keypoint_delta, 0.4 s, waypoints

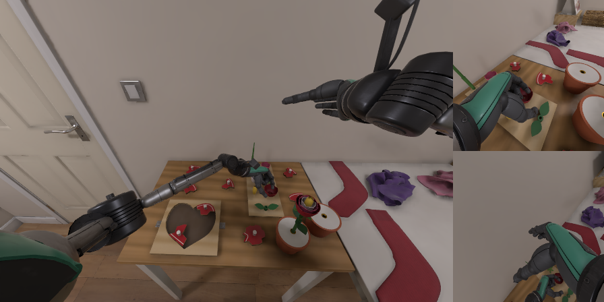R 187 124 369, -49 39 78, 86 6 51, 96, tips 15 -12 123, 21 106 124, 4 106 125, -13 107 122, -28 104 102. L 161 498 385, 42 82 -39, -70 2 -72, 22, tips 15 -21 124, 15 -73 125, 6 -43 74, -10 -40 66, -22 -39 59. Camera 580, -1 61 79, 100 2 0

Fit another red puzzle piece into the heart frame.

R500500500 L615515491526509534503510559t500500500i500500500m500500500r500499499l500500499
